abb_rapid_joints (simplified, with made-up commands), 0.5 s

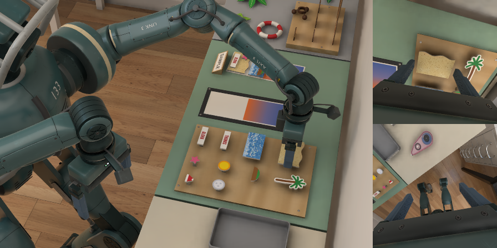R joints 138 24 -105 88 -47 98 -119, 407 -87 259, 0 0 -100, 0 -100 0, 110. L joints -59 142 35 62 -51 75 -151, 565 394 39, 0 0 -100, 37 -93 0, 92. Torso joints 251. Base. Camera 972 -547 1234, -41 53 -74, 80 60 -2
T_ROB_R: MoveAbsJ [137.6,24.0,-105.2,87.6,-47.4,98.1,-119.3], v10, fine, tool0;
T_ROB_R: g_MoveTo 110.0;
T_ROB_L: MoveAbsJ [-58.9,141.7,35.1,62.2,-51.4,74.5,-151.5], v10, fine, tool0;
T_ROB_L: g_MoveTo 92.0;
Set_torso [251.1];
Set_base [0.0,0.0,0.0];

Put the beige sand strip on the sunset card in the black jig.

T_ROB_L: MoveAbsJ [-59.7,141.6,35.1,62.1,-51.3,73.8,-151.7], v20, fine, tool0;
Set_base [-0.2,-0.1,0.0];
